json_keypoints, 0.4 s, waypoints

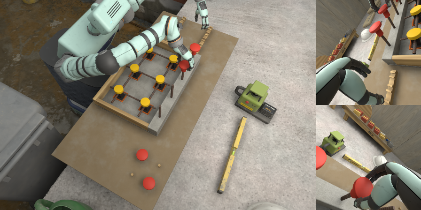R 638 46 386, 1 2 -100, 97 -26 0, 47, tips 12 9 105, 18 69 105, 4 68 105. L 587 347 363, 0 0 -100, -82 57 0, 54, tips 13 -6 104, 17 -73 105, 4 -73 105. Base. Camera 843 -592 1217, -22 41 -88, 88 48 0
{"right": {"points": [637.4, 43.1, 506.2, 605.8, 54.2, 386.2, 670.3, 36.9, 386.2], "thumb": [12.2, 9.0, 104.6], "index": [18.1, 68.5, 105.2], "middle": [3.8, 68.0, 105.1]}, "left": {"points": [587.1, 347.3, 483.2, 556.5, 368.1, 363.2, 617.4, 325.9, 363.2], "thumb": [13.1, -6.0, 104.5], "index": [17.4, -72.5, 105.0], "middle": [3.6, -72.9, 105.3]}, "base": [0.0, 0.0, 0.000]}

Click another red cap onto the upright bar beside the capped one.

{"right": {"points": [637.4, 40.5, 525.5, 599.5, 53.2, 405.6, 676.0, 32.8, 405.4], "thumb": [12.2, 0.8, 104.0], "index": [17.8, 77.3, 105.2], "middle": [3.8, 76.4, 105.1]}, "left": {"points": [587.2, 347.2, 482.5, 556.3, 368.1, 362.6, 617.5, 325.8, 362.5], "thumb": [13.2, -6.1, 104.5], "index": [17.3, -72.2, 105.0], "middle": [3.6, -73.1, 105.3]}}
